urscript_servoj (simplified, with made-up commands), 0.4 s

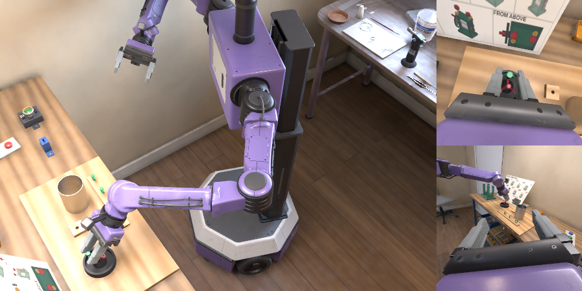R joints 109 73 68 140 40 -5 33, 412 -28 1109, 35 94 -7, 89 -30 35, 94. L joints 93 79 85 95 41 70 29, 606 517 968, 58 28 -76, 40 -92 -3, 31. Torso joints 720. Base. Camera 420 1201 2181, -15 -62 -77, -97 22 1
right: servoj([1.9045, 1.2710, 1.1868, 2.4475, 0.6970, -0.0852, 0.5698])
right: rq_move(0)
left: servoj([1.6297, 1.3729, 1.4822, 1.6585, 0.7207, 1.2249, 0.5028])
left: rq_move(172)
set_torso([0.720])
set_base([0.000, 0.000, 0.0000])

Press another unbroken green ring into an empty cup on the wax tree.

right: servoj([1.9051, 1.2714, 1.1859, 2.4475, 0.6968, -0.0858, 0.5701])
left: servoj([1.7112, 1.3641, 1.5058, 1.6703, 0.7216, 1.3467, 0.4265])
